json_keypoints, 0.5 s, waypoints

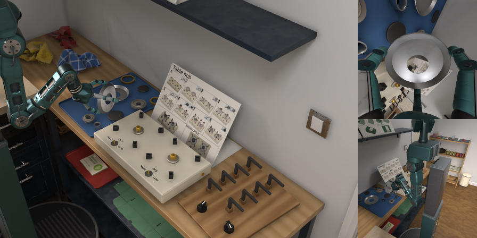R 412 -70 145, 81 -17 -56, 53 -19 83, 139, tips 0 -77 153, 68 39 153, -67 39 153. Base. Camera -404 -1516 1343, 51 59 -63, 76 -66 0
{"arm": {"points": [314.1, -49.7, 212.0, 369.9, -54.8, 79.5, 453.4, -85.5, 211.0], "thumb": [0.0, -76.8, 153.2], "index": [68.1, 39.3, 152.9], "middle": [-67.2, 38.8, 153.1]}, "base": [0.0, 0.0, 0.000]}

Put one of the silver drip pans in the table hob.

{"arm": {"points": [333.4, -94.7, 223.2, 411.4, -64.4, 111.0, 426.8, -189.8, 180.4], "thumb": [0.0, -68.5, 155.5], "index": [54.1, 28.3, 155.8], "middle": [-55.2, 27.8, 156.0]}, "base": [0.1, 0.0, 0.000]}
